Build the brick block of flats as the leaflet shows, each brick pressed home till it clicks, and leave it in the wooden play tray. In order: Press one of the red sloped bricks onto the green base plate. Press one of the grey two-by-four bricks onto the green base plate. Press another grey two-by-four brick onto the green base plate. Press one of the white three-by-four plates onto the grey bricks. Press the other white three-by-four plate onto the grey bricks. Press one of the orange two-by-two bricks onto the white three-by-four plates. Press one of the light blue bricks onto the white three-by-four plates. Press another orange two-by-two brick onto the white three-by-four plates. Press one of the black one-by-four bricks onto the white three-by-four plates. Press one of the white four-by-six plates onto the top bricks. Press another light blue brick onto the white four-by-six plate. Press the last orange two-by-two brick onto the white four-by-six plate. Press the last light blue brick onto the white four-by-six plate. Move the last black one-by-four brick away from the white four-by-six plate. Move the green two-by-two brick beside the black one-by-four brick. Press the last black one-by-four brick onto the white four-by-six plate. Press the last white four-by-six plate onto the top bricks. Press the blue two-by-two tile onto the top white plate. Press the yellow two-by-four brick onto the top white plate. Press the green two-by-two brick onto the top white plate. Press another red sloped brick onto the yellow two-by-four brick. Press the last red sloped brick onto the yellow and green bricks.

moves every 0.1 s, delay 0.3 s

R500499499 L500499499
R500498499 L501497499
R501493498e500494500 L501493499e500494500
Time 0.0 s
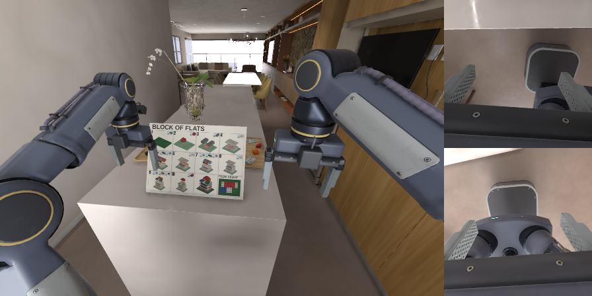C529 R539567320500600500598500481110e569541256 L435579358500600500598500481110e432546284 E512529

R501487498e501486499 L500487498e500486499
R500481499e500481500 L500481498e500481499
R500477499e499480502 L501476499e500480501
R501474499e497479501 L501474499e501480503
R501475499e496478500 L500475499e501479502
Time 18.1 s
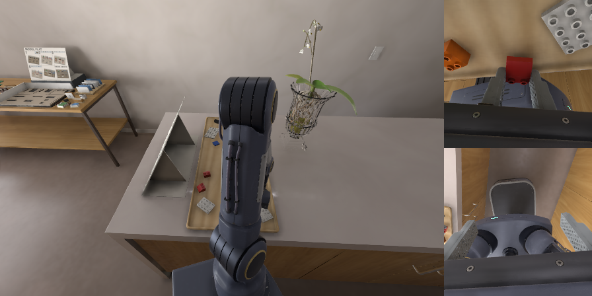C544 R602561235500600500525500403110e557536180 L524660318485587453595500469031e510540317 E576544

L489502555500490501500
L490504548500491500500
L492505537501493500500
L494506525501495500500
L497504511
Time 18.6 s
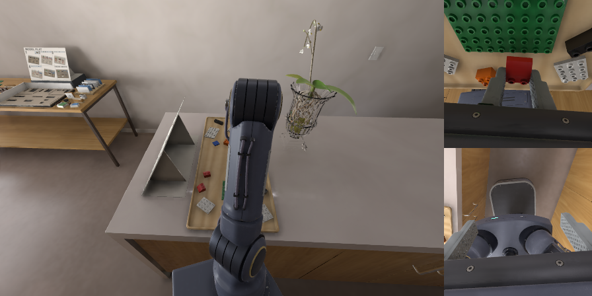C544 R602561235500600500525500403110e557536179 L519658341492586450599500485031e516545326 E576544

hold
hold
hold
L499499499
hold
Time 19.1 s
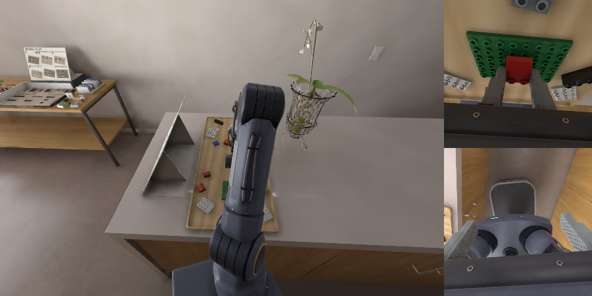C544 R602561235500600500525500403110e557536179 L516660356497587450600500494031e520550333 E576544

L499498499
L498498498
hold
hold
hold
L499503499500499500500
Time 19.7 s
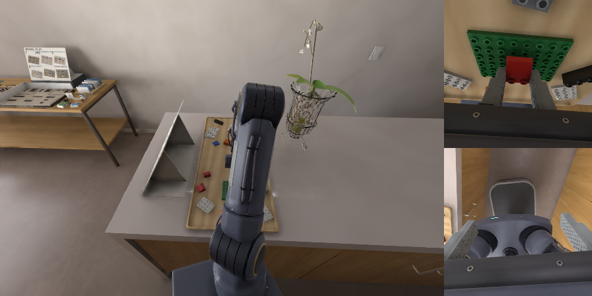C544 R602561235500600500525500403110e557536179 L516660356497587450600500494031e520550333 E576544

L499508498
L499508499
L499505499
L499504499
L499505498
L499508497500500500500
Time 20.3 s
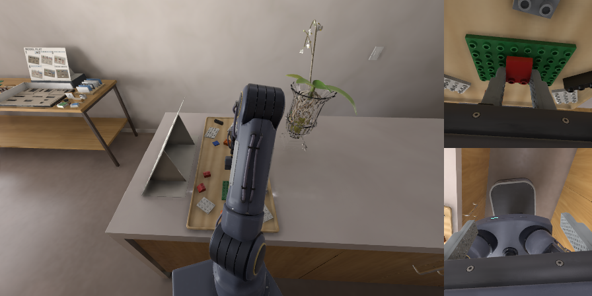C544 R602561235500600500525500403110e557536179 L516662355497587450600500495031e521551335 E576544

L499509497
hold
hold
hold
L499504498
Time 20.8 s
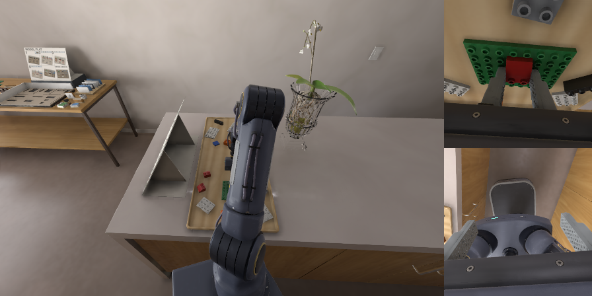C544 R602562235500600500525500403110e557536180 L516664356497586450600500495031e522553336 E576544

L499500498500500500510
L499499499500500500508
hold
hold
L500496498
L500487498
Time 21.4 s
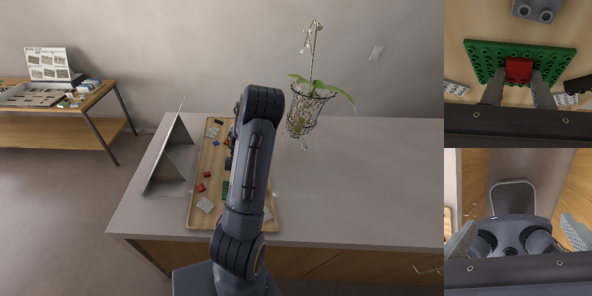C544 R602561235500600500525500403110e557536179 L516664356497586449600500495040e521552336 E576544

L499478500501498500535
L500481506506491500500
L503490511512484500500
L504495516516477502500
L503498520518473503500
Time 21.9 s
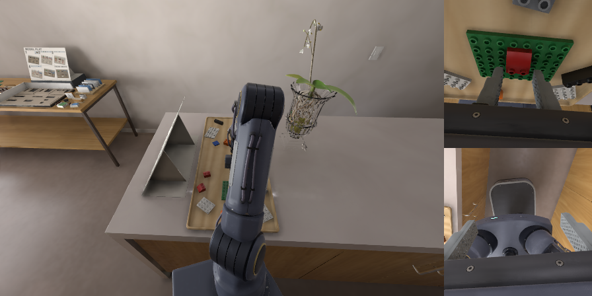C544 R602561235500600500525500403110e557536179 L516660355498586450600500495039e519550333 E576544

L503499521518472505500
L502499521518471507500
L501499521516471509500
L500499520513470509500
L501499520508468506500
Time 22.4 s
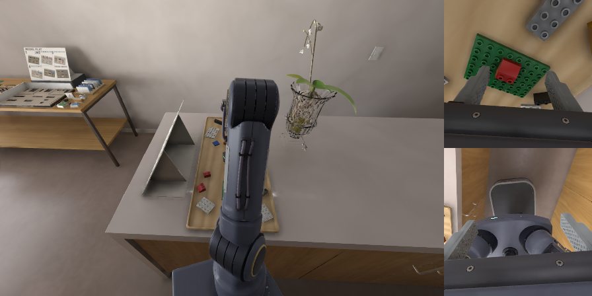C544 R602561235500600500525500403110e557536180 L518656365508597479592500538074e513543323 E576544

L502500520503467502500
L502501518500468501500
L502501516500471500500
L502502513500478500500
L500502508500485500500
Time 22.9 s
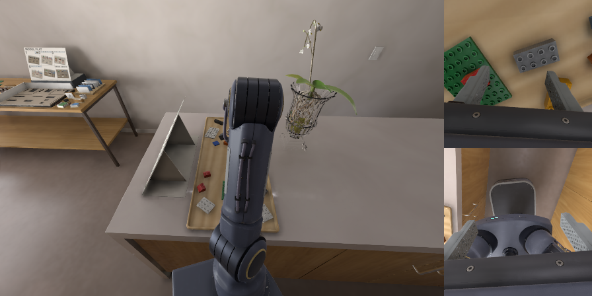C544 R602561235500600500525500403110e557536180 L518656376500600500560500580074e516542322 E576544

L499501503
L499500500501498500500
L500499499
hold
L499500499
